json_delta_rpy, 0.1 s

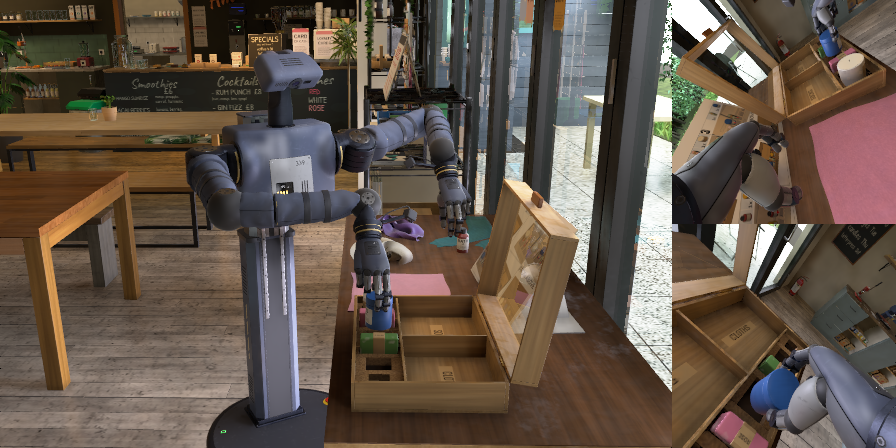R 603 1 137, 0 0 -100, 94 -35 0, 52, tips 14 12 124, 24 79 125, 6 79 125, -10 43 56, -22 42 51. L 359 359 183, 0 0 -100, -97 25 0, 60, tips 15 -10 124, 24 -84 125, 6 -84 126, -10 -40 66, -21 -40 59. Base. Camera 1794 -682 743, -86 42 -30, 44 90 -2

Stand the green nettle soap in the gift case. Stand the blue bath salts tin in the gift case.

{"right": {"position": {"x": 0.7, "y": 0.9, "z": -4.7}, "grip": 0.39}}
